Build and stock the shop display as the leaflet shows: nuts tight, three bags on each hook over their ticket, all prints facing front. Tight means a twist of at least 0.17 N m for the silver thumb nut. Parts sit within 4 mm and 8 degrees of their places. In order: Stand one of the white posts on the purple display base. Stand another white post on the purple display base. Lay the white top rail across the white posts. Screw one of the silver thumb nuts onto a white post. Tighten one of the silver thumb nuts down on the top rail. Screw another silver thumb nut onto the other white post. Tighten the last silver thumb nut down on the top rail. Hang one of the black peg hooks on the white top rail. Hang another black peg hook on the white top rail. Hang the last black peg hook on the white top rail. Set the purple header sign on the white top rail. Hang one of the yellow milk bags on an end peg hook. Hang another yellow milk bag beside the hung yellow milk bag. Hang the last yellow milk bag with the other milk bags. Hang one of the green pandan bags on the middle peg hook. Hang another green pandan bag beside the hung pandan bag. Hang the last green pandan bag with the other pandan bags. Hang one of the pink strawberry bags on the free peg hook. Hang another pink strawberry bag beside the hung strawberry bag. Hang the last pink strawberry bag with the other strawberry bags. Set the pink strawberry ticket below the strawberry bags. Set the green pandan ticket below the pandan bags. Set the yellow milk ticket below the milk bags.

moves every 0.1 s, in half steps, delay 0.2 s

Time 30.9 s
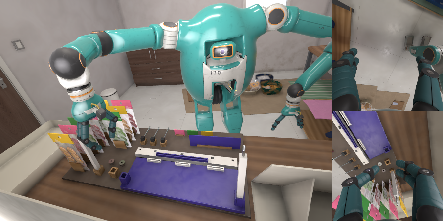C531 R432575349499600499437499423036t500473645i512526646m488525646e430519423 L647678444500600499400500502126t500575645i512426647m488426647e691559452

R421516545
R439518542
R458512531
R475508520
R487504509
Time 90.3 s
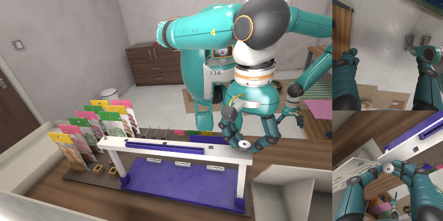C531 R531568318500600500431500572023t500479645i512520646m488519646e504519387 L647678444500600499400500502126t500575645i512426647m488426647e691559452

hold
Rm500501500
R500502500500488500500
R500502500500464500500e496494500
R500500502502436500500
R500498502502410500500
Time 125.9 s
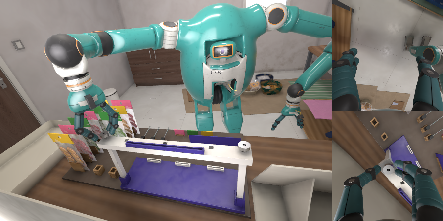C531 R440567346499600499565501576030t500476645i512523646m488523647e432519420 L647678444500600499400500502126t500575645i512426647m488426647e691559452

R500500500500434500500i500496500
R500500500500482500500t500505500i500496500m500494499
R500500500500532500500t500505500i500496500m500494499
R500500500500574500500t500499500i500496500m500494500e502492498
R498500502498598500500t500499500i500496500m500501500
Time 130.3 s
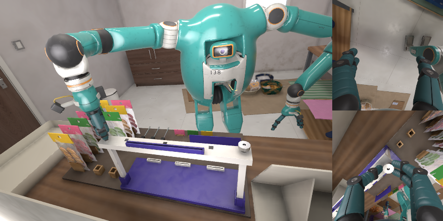C531 R440568346500600499451500587021t500480646i512518646m488519647e432517420 L647678444500600499400500502126t500575645i512426647m488426647e691559452

hold
hold
R500500500500490500500
R500500500500466500500
R500500500500438500500e500494502
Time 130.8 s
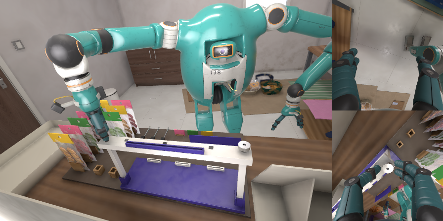C531 R440568346500600499450500587030t500476646i512523646m488523647e432517420 L647678444500600499400500502126t500575645i512426647m488426647e691559452

R502500500500414500500
R502498502502398500500
R500500502502392500500
R500500502500392500500
R500500502500392500500
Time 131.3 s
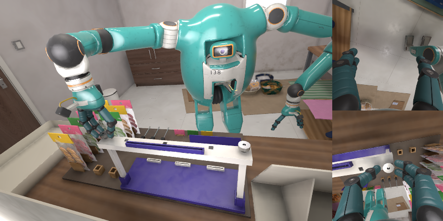C531 R440568346500600499403500523030t500476646i512523646m488523647e432517421 L647678444500600499400500502126t500575645i512426647m488426647e691559452

R498500502502392500500e500498500
R498500500502392500500
R500500500500392500500
R500500502502392500500
R498500502502392500500
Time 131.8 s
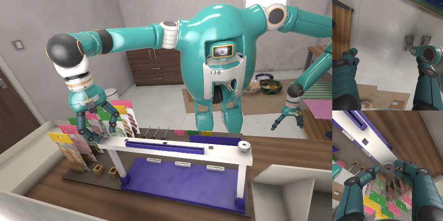C531 R440568347500600499429499430030t500476646i512523646m488523647e432517421 L647678444500600499400500502126t500575645i512426647m488426647e691559452

R498500500502392500500e500498500
R498500500502392500500
R500500500502392498500
R498500500502392498500
R498500498500392500500
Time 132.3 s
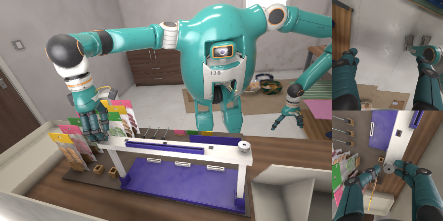C531 R440568347500600500511500401030t500476646i512523646m488523647e432518421 L647678444500600499400500502126t500575645i512426647m488426647e691559452

R500500498500392500500e502496500
R500500500502392500500
R500498498502392500500
R500504498502392500500
R500500498500392500500
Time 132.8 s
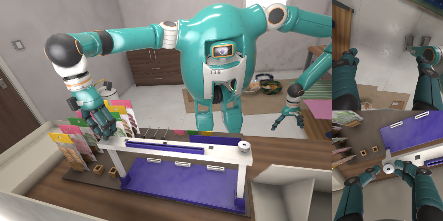C531 R440568347499600500594500465030t500476646i512523646m488523647e432518420 L647678444500600499400500502126t500575645i512426647m488426647e691559452

R500500498500392500500
R500500498502392500500e502496496
R500500498502390500500
R500498498500390500500
R502500500502392500500
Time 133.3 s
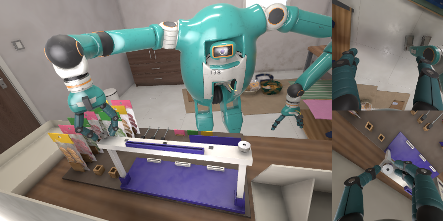C531 R440568346499600500585501553030t500476646i512523646m488523647e432519420 L647678445500600500400500502126t500575645i512426647m488426647e691559452

R502500500502402500500t500506499i500495500m500494499
R502500500500420500500
R500500500500456500500t500506500m500494500
R500500500500508500500t500504500i500495500m500495500
R500500500500556500500t500504500i500495500m500495500e502494500
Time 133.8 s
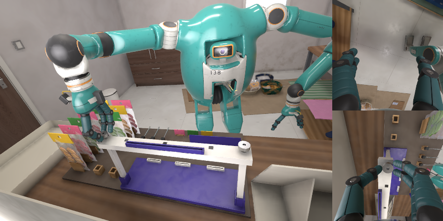C531 R440568346499600499514501599020t500481645i512519646m488518647e432520420 L647678444500600499400500502126t500575645i512426647m488426647e691559452

R498500502500588500500t500499500i500495500m500494500
R498500502498602500500t500502499i500499499m500498499
R500502500498608500500t500509497i500495498m500494497
R500500500498610500500t500517493i500492496m500490495e500494500
R500500502500608500500t500518492i500489496m500487495
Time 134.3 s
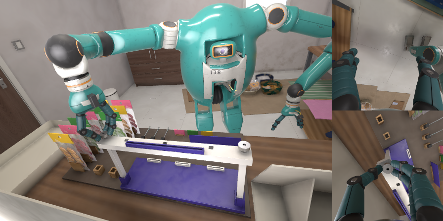C531 R440568346499600499579501561016t500482645i512515646m488515647e432520420 L647678444500600499400500502126t500575645i512426647m488426647e691559452

R500498502500608500500
R500500502498608500500t500514494i500490497m500488496
R500498502498608500500t500512496i500492498m500490497
R500498502498610500500t500513495i500491497m500489496e498494502
R500500500500610500500t500515494i500489496m500487495
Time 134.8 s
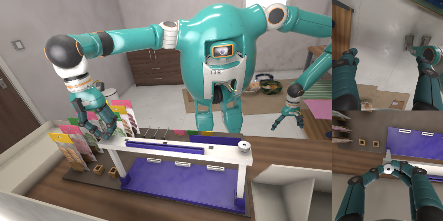C531 R440568347500600500597500476013t500484645i512515646m488515646e432519420 L647678444500600499400500502126t500575645i512426647m488426647e691559452

R502500500500608500500t500516493i500488495
R502500502498608500500
R502500502498608502500e498492506
R500500500500610500500
R502498500500610500500
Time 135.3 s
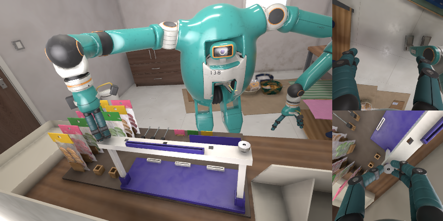C531 R440568347500600499531499405013t500484645i512514646m488515647e432519421 L647678444500600499400500502126t500575645i512426647m488426647e691559452

R502500500498608500500
R500500500498608500500
R500498500500608500500t500514494i500491496m500488495e502494500
R502500498500608500500t500515493i500490496m500487495
R502500498498610500500t500516493i500489496
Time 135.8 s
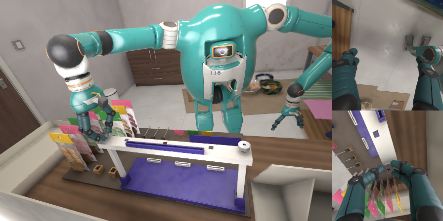C531 R440568347500600499436499424013t500484645i512514646m488515647e431518421 L647678444500600499400500502126t500575645i512426647m488426647e691559452

R500498498498610500500t500514494i500490496m500488495
R500498500498608500500t500516494i500489496m500487495
R500500500500608500500t500516493e502492498
R500498498500608500500
R500498498500610502500t500511495i500492497m500490496
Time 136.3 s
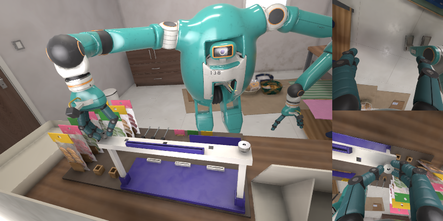C531 R440568346500600499403500524013t500484645i512515646m488515646e432517421 L647678444500600499400500502126t500575645i512426647m488426647e691559452

R500500500498600502500t500512495i500491497m500489496
R500500500498580500500t500514494i500490496m500488495
R498498500500554500500t500513495i500491497m500489496
R500498500500526500500t500511496i500493498m500491497
hold
